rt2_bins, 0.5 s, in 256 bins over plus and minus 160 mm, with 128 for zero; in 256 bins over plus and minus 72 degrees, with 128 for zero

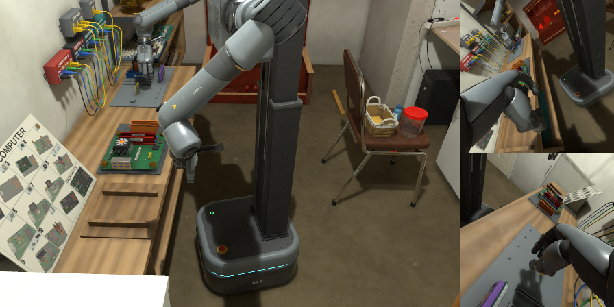R 354 -470 83, 0 -1 -100, 21 98 -1, 13, tips 17 32 124, 25 62 125, 6 62 125, -13 40 67. L 287 381 156, 0 0 -100, 1 100 0, 16, tips 17 -24 108, 26 -69 109, 6 -44 75, -13 -40 66. Base. Camera 365 1248 872, -18 -78 -60, -97 23 0

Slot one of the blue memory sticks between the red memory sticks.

0 130 48 126 128 128 130 222 128 128 128 128 128 128 128 128 128 128 128 128 128 128 128 128 128 128 212 128 128 128 128 128 128 128 128 128 128 128 128 128 128 128
